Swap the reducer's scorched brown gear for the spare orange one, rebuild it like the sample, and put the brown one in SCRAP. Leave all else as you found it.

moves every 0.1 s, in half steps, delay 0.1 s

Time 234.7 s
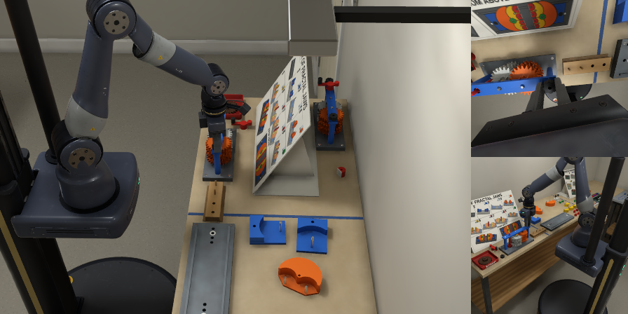C541 R487774573500600500511500401024e433654552

R500498498500508500500
R500498498502548500494
R500498498502592500500
R498498498500614500500
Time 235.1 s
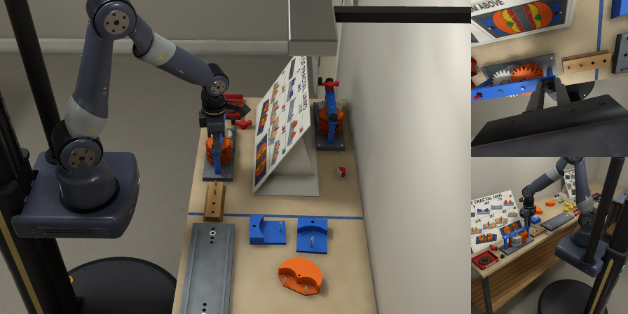C541 R487774573500600500496500400023e433654552

R498500500500618500500
R500500500500618500500
R500500500500618500500
R500500502502620500500
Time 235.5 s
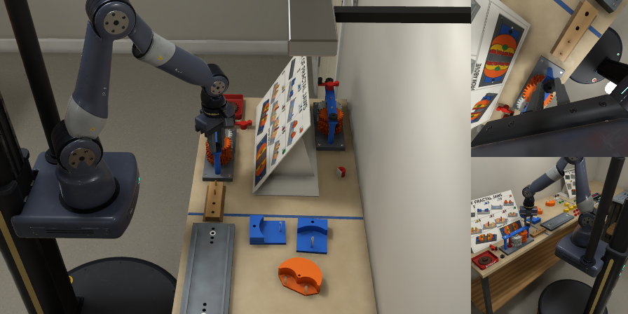C541 R487774572500600500422500438023e433654552

R500500502502620500500
R502500502502620500500
R502500502502618500500
R504500502502618500500
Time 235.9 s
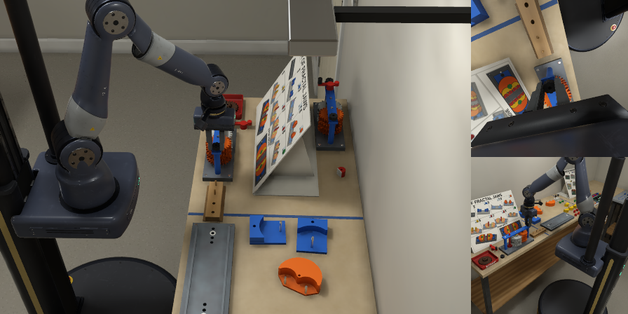C541 R486774572500600499402500522023e433654552

R504500502502620500500
R506500502500620500500
R506500502500618498500
R506500502502620498500
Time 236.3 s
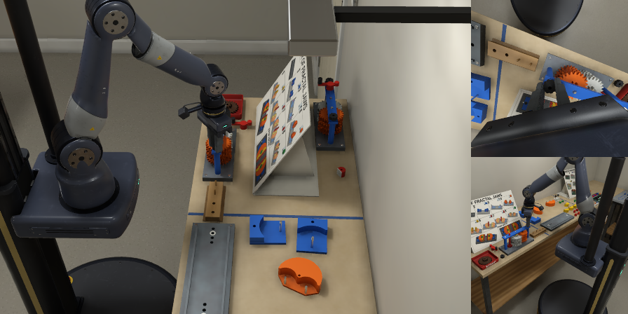C541 R486774572499600499455500589023e433654552

R506500500502618498500
R506500500500618498500
R506500498500618498500
R506500498500620498500
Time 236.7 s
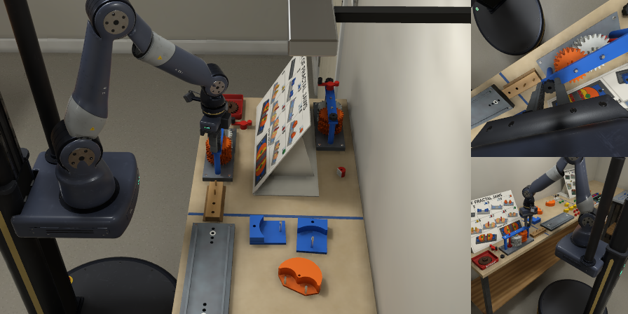C541 R486774573499600500541501591023e433654552

R506500496500618498500
R506500496500620498500
R506500496500620498500
R504500496500618498500
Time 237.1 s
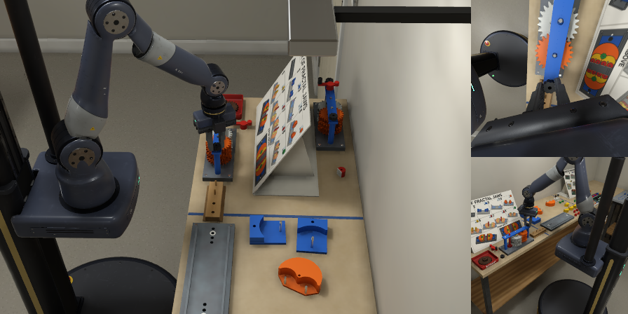C541 R486774573500600500597500525023e433654552

R504500496500618500500
R502500494500618500500
R502500494498610500514
R502500496498570500509
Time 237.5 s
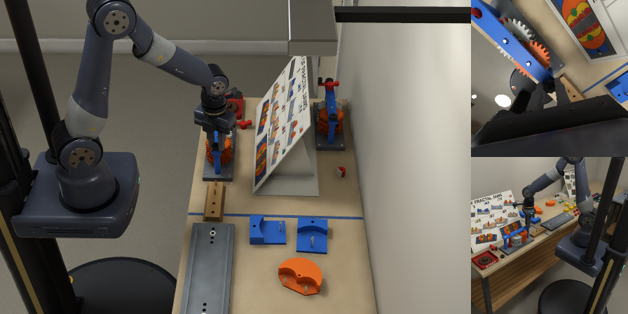C541 R487774573500600500575500433023e433654552

hold
hold
R498498498500492500500
R498498498500450500500
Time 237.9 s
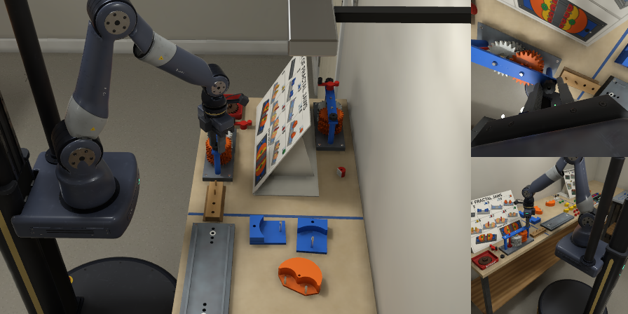C541 R487774573500600500559500419032e433654552

R498500498500406500500
R498500498500384500500
R500500498500382500500
R500498498500382500500
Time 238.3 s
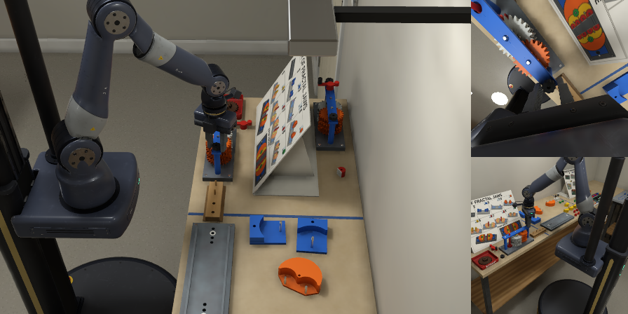C541 R487774573500600500597500475032e433654552

R500498498500382500500
R498498500500382500500
R498500500500380500500
R500500498500382500500
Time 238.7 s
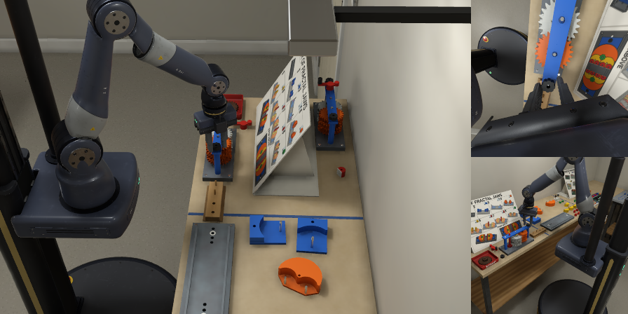C541 R487774573500600499581500559032e433654552

R500500498500382500500
R500498498500382500500
R498498498500380500500
R498498498500380500500
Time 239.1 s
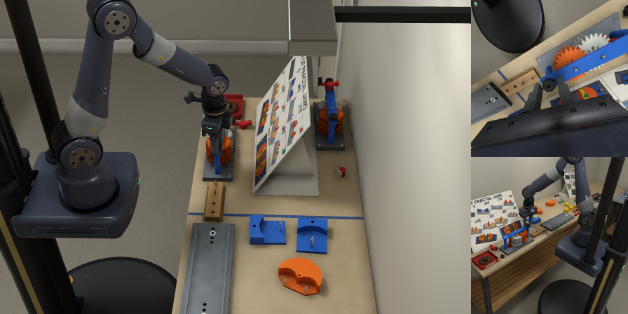C541 R487774573500600500516500599032e433654552

R500500498500382500500
R500500500500382500500
R500500500500382500500
R498498498500380500500
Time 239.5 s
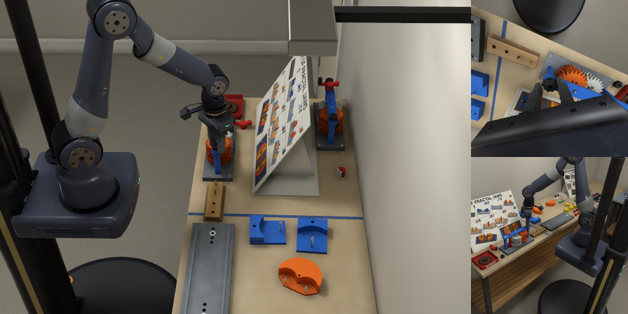C541 R487774573500600500434500575032e433654552

R498498498500382500500
R498500498500382498500
R500500498500382498500
R500498498500380500500
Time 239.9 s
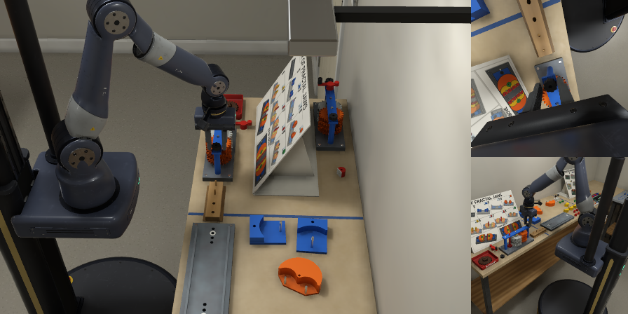C541 R487774573500600500400500497032e433654552

R500498498500380500500
R498500498500380500500
R498500498500380498500
R500498500500382498500
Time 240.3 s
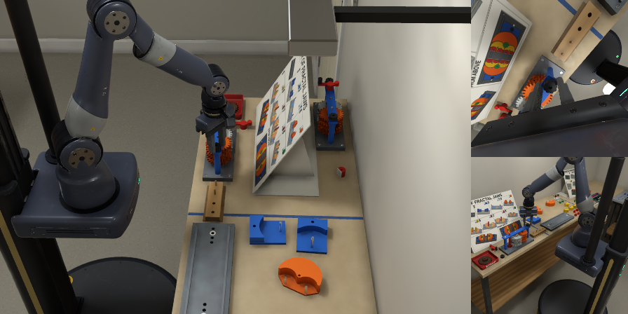C541 R487774572500600500449500414032e433654552

R500498500500388500500
R500500498500430500500
R498500498500476500500
hold
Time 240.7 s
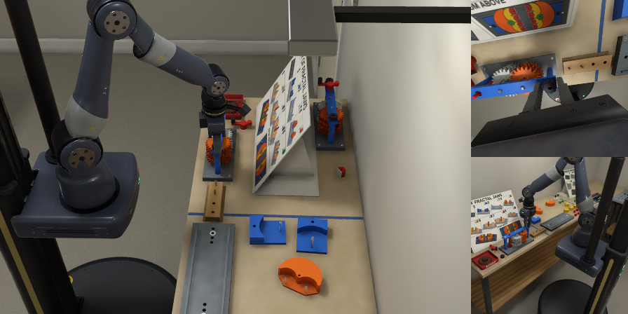C541 R487774573500600500509500400032e433654552

hold
R500498498500500500487
hold
hold
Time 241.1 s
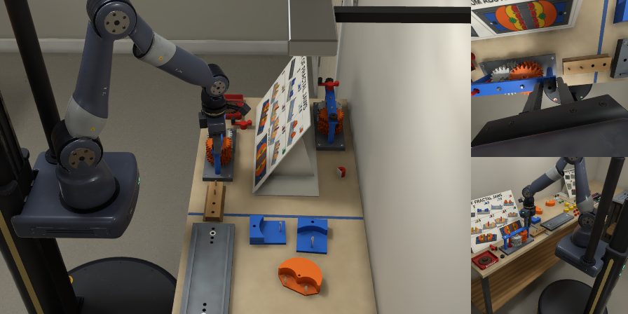C541 R487774573500600500511500401027e433654552

hold
R500500498500508500500
R500500498500550500494
R500500498500594500500
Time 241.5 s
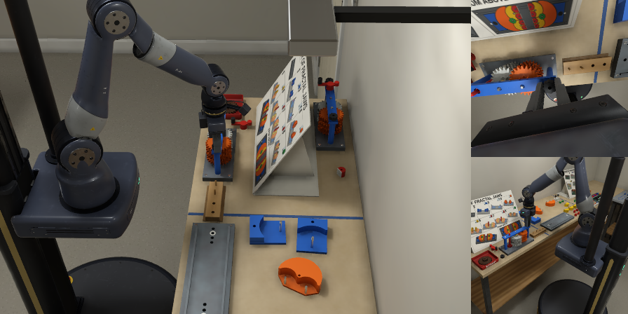C541 R487774573500600500509500400023e433654552

R500500498500616500500
R500500500500618500500
R500500500500618500500
R500500502500618500500
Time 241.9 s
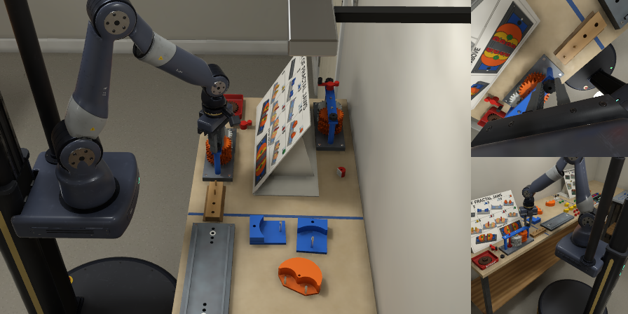C541 R487774572500600500437500423023e433654552

R500500502500618500500
R500500502502618498500
R502500502502620498500
R502500502500618500500
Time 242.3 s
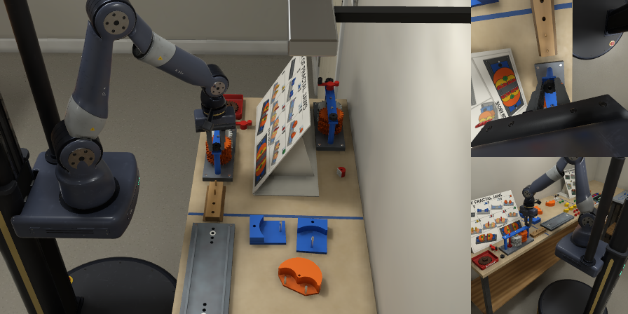C541 R486774572500600500401500511023e433654552

R504500504500620500500
R504500504502618500500
R506500502502618498500
R506500502502620498500
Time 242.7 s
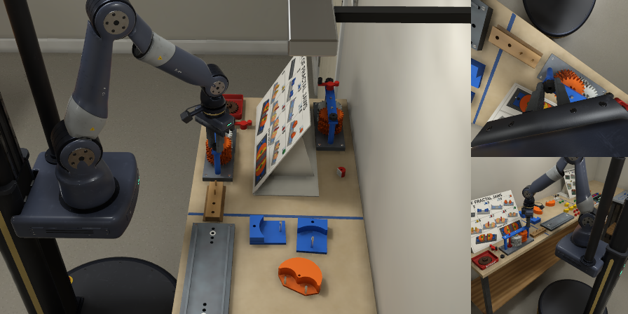C541 R486774572499600499437500577023e433654552

R506500502500618498500
R508500499500618498500
R508500499500620498500
R508500497500618498500
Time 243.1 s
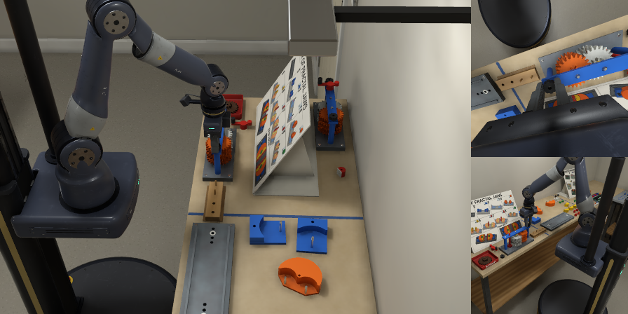C541 R486774573499600500531501595023e433654552

R508500497500618498500
R506500496500620498500
R506500496500618498500
R506500496500618498500
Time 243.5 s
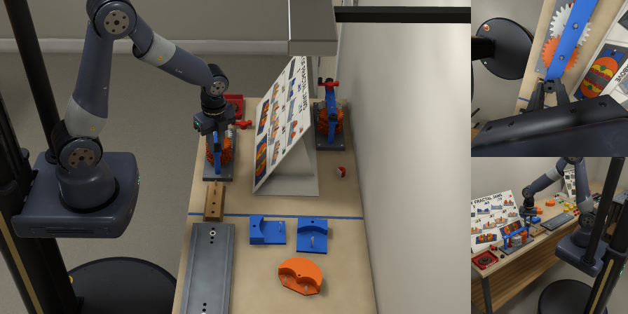C541 R486774573499600500589500546023e433654552

R504500494498620498500
R504500494498618500500
R502500494500618500500
R502500494500608500514
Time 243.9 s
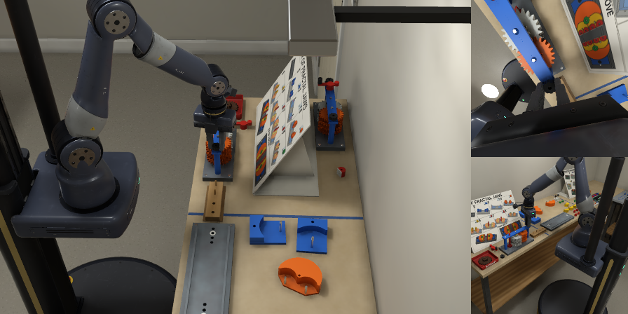C541 R487774573500600500592500460023e433654552

R502500496498570500509
R500500496498528500500
hold
R498498498500492500500
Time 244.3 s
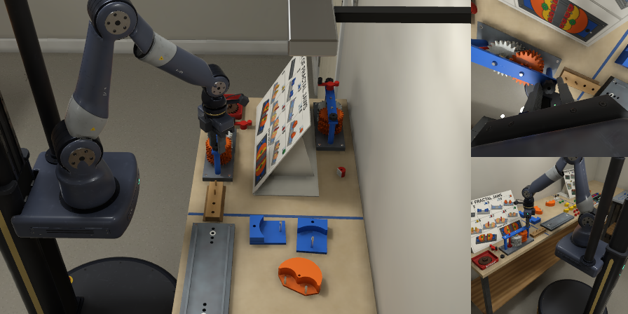C541 R487774573500600500559500419032e434654552

R500498498500450500500
R500500498500408500500
R498500498500386500500
R498500500500384500500
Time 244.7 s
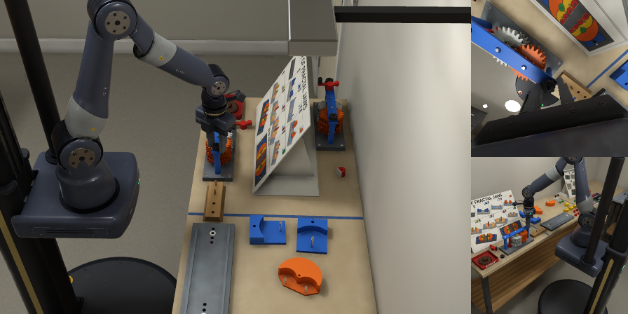C541 R487774572500600499583500445032e434654552

R500498500500384500500
R500498498500384500500
R498498498502384500500
R498500498502384500500
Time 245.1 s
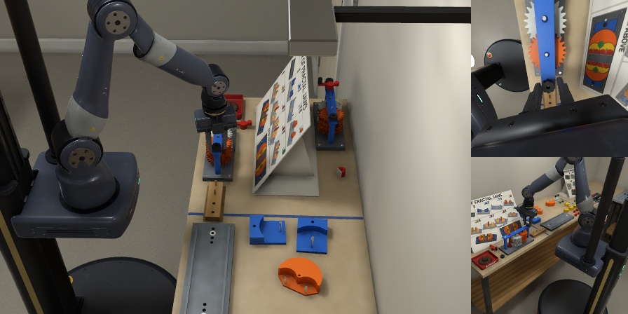C541 R487774573500600499596500528032e433654552

R500500498500384500500
R500500498500384500500
R500498500500382500500
R498498498500384498500
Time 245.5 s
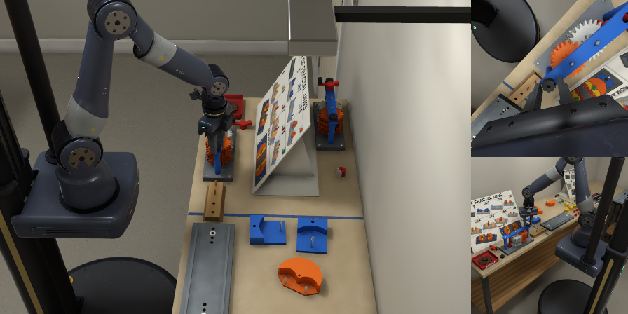C541 R487774573500600500541500591032e433654552

R498500498500386498500
R500500498500382500500
R500500500500384500500
R500498498500384500500
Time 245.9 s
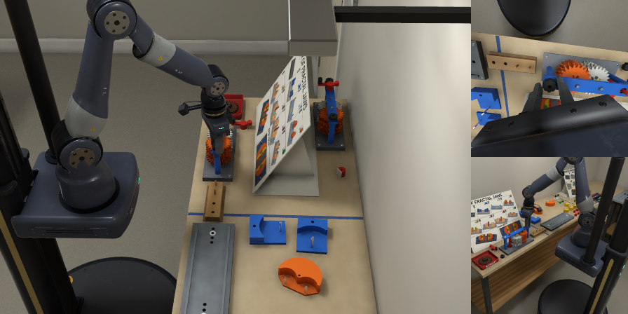C541 R487774573500600500456500590032e433654552

R498498498500384500500
R500498498500392498500
R498500498500434498500
R498500498500476500500
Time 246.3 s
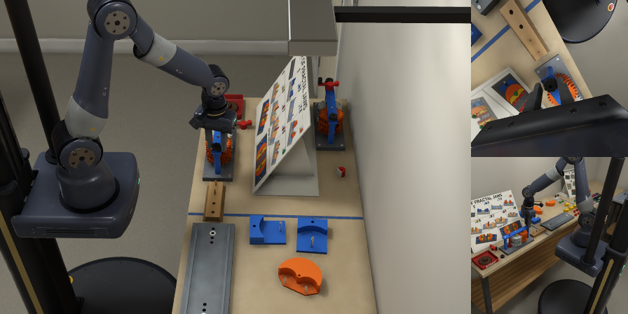C541 R487774573500600500404500526032e433654552

hold
hold
R500498500500500500483
hold
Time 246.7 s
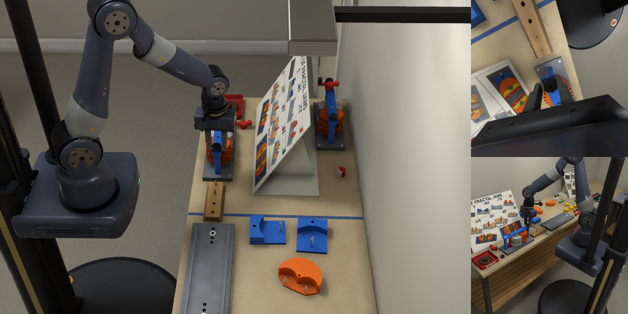C541 R487774573500600500401500516032e433654552

hold
hold
R502500498500508498500
R502500498500550498500
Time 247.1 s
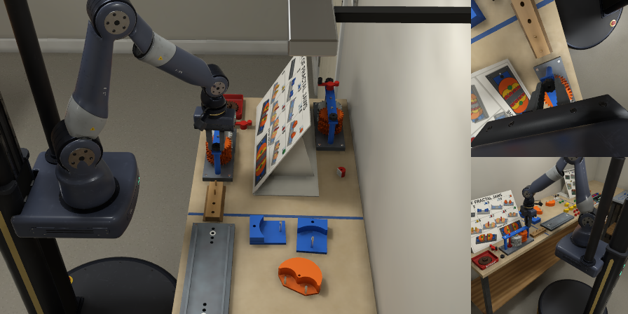C541 R486774573500600500401500516023e433654552

R502500498500594500500
R502500498500612500500
R502500498500618500500
R502500498500620500500
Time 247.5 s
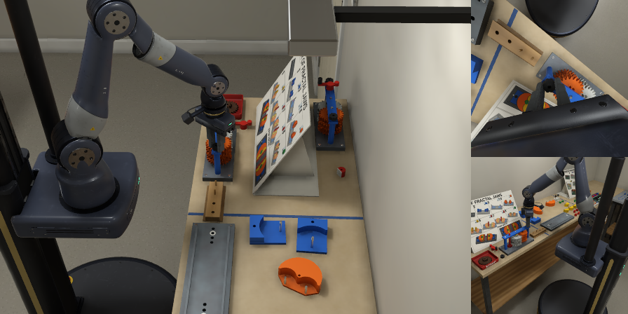C541 R487774573500600500432500574023e433654552

R502500498500620500500
R502500498500618500500
R502500498500618500500
R502500498500618500500
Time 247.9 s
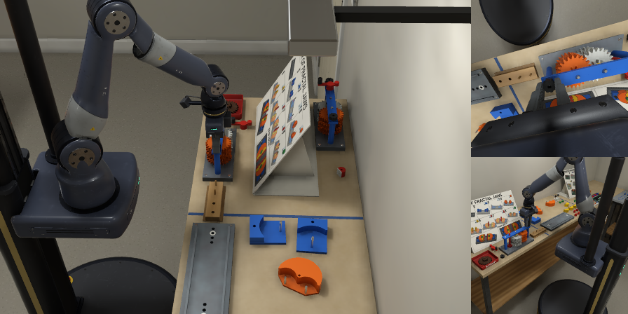C541 R487774573500600500524500597023e433654552

R502500498500618500500
R502500500500618500500
R502500500500610500500
R502500500500570498500
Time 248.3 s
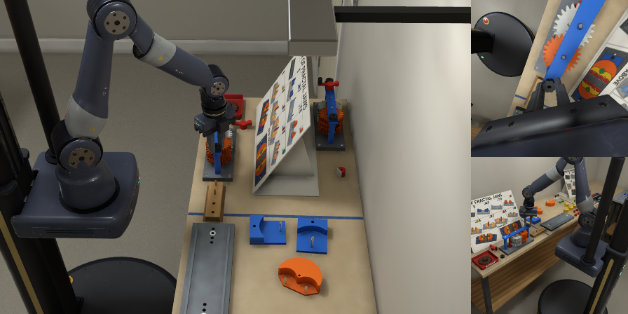C541 R487774572500600500584500554023e433654552

R502500500500526498500
hold
hold
R502500500500516500500
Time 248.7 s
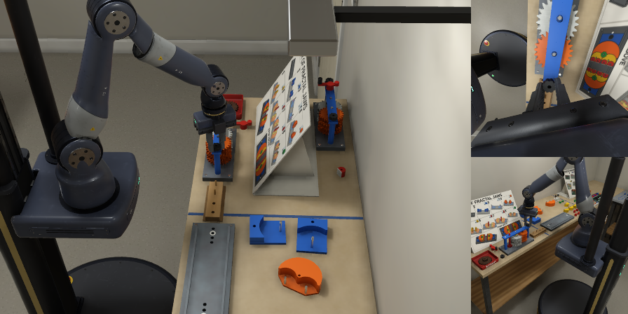C541 R487774572500600500594500535023e433654552

R502500500500532500500
R502500500502538498500
R502500500502538498500
R502500500500538500500
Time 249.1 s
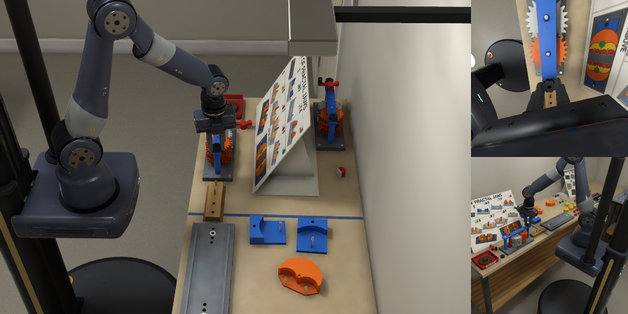C541 R486774572500600500599500515023e433654552

R502500500500538500500
R502500500500540498500
R504500500500538498500
R504500500500528498500
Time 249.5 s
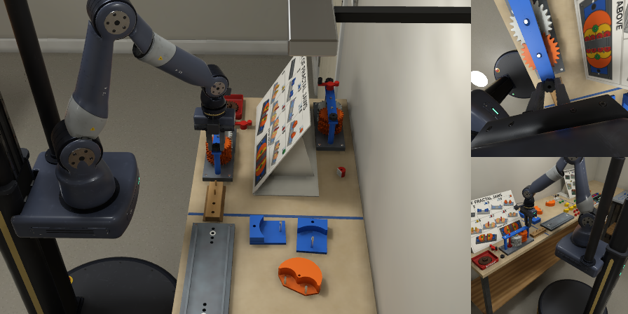C541 R486774572500600500599500484023e433654552

R504500500500520498500
R500500498500496500500
hold
hold
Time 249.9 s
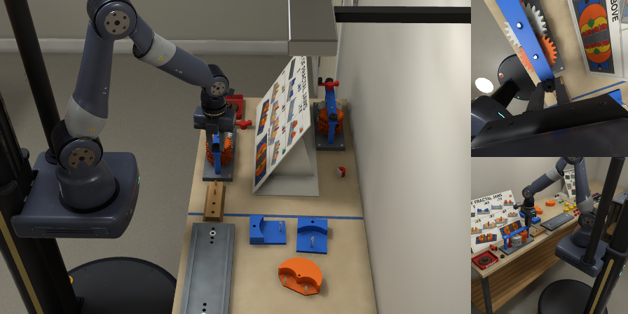C541 R486774573500600500598500481023e433654552

R500500498500500500490
hold
R500500498500500500514
R500500498500500500507
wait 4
R500492498
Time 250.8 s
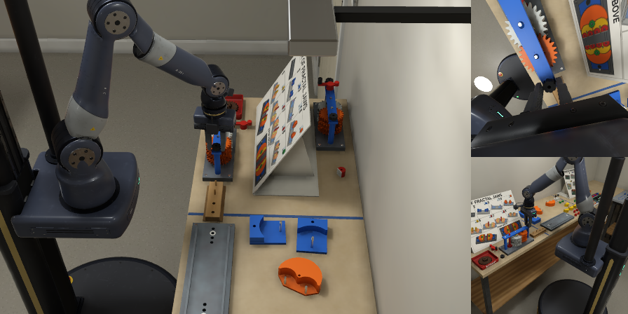C541 R487775572499600500598500482030e434654552

R498470498
R498448502500496500500
R497444512500482500500
R498454526500462500510
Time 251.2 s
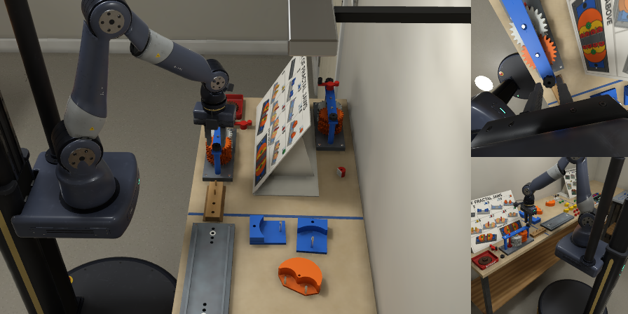C541 R487769573500600499599500483030e430652550

R497472540500438500500
R495490548500420500500
R496498552500414500500
R494500555500412500500
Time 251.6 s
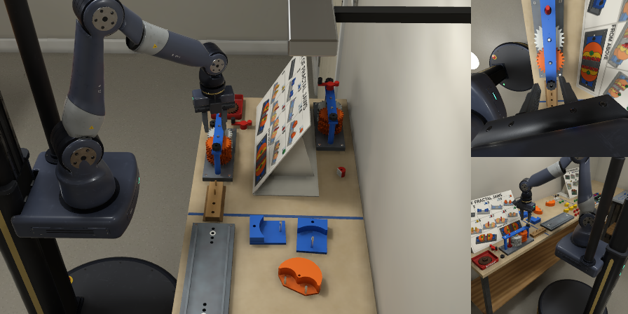C541 R486762581500600499597500525040e427651552

R494500557502412500500
R494500557502412500500
R496500556500412500500
R496498556500412500500
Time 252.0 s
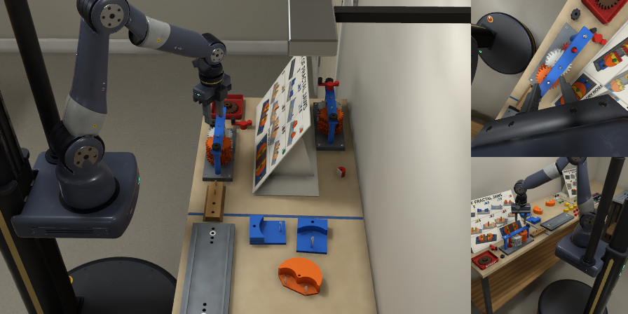C541 R485762593500600499561500580040e428653557

R496498556502410500500
R494500555502410500500
R494500555500412500500
R494500557500410500500
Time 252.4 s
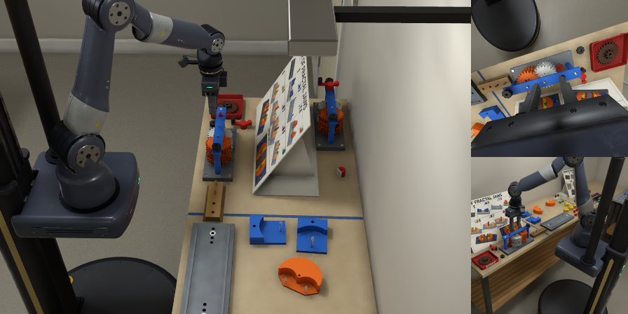C541 R485762606501600500499500600040e430655563

R496498554500412500500
R496500552500412500500
R496504550502412500500
R495508546502410502500
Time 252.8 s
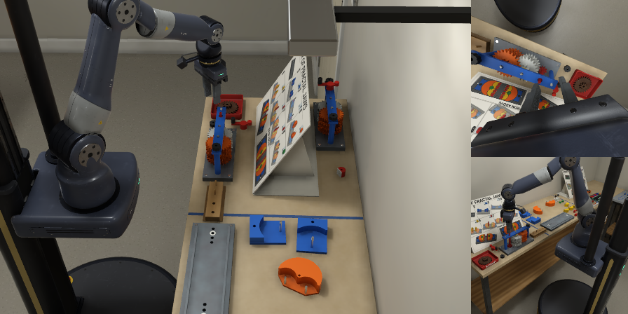C541 R484762618501600499437501578040e432658570

R495514540500412500500
R497520536500418500500
R496528532500438500500
R496538528500464500500
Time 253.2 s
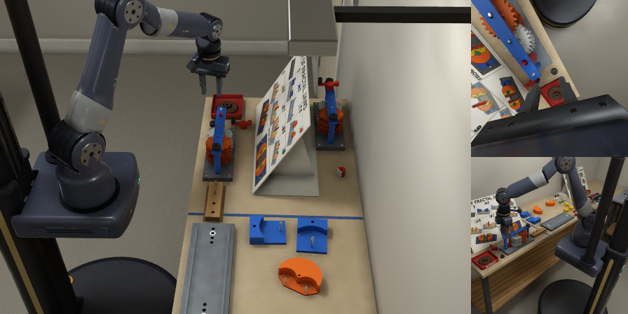C541 R483766628500600500403500524040e434662576

R498550522502484500500
R499560516
R499568508
R498574502
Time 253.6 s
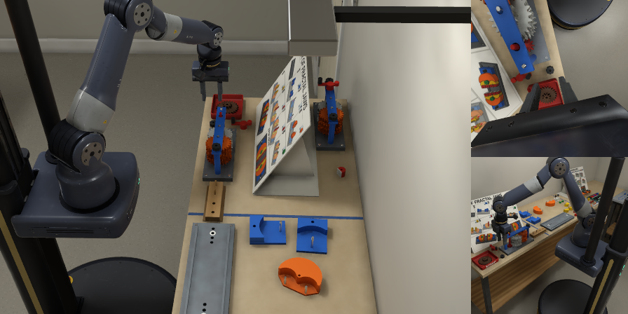C541 R483776633500600500400500507040e438667582

R498576498
R498570498
R500542498
R500512498500500498500
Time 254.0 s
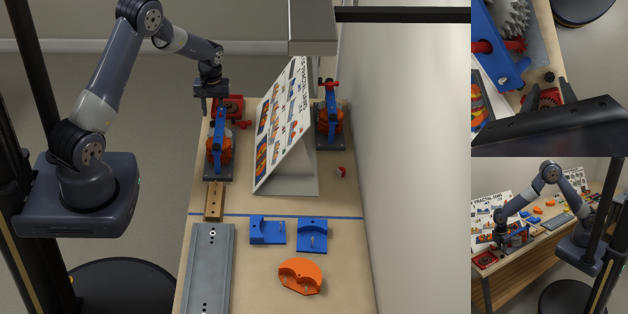C541 R483792634500600500400500507040e443675588

hold
hold
hold
R500500498500500500493
